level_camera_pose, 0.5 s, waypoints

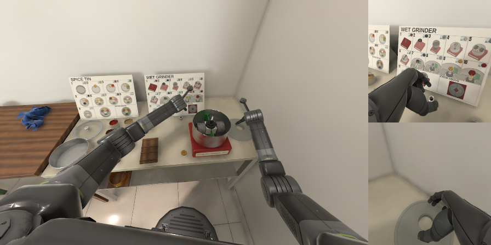R 379 574 545, -19 89 42, 92 0 40, 76, tips 15 1 125, 24 92 126, 6 92 126, -10 40 66, -22 39 60. L -12 522 621, 41 84 37, 68 0 -74, 25, tips 15 -19 125, 15 -74 126, 6 -44 74, -10 -40 66, -21 -39 60. Base. Head 7 47. Camera 661, 0 73 68, 100 0 0
R595643386481589542592500540076t500500500i500500500m500500500r500500500l500500500 L497631405541584537568500426025t500500500i500500500m500500500r500500500l500500500 B500500500 E500500

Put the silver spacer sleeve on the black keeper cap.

R595644386481589542592500540076 L494652411532584543580500440025
